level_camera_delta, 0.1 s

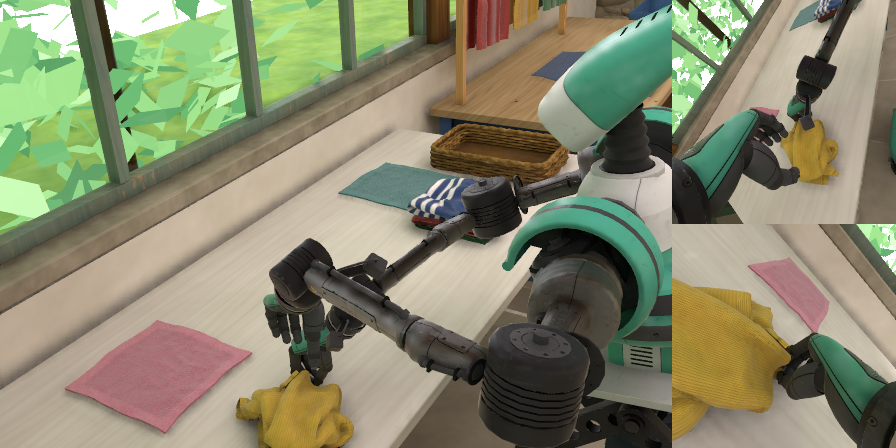R -97 864 1085, 0 100 0, -93 0 36, 0, tips 16 46 121, 22 58 125, 4 56 124, -13 53 122, -27 55 109. L -84 665 923, 0 100 0, 24 0 -97, 50, tips 15 -14 124, 21 -80 125, 4 -80 125, -13 -80 122, -27 -82 110. Base. Camera 880, -3 45 89, 100 7 0

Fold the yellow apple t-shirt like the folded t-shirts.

R505485512500500500500t502518491i498484494m500495498r500498500l500500500 L500500500500500500501t500501500i500500500m500500500r500500500l500499500 B500500500
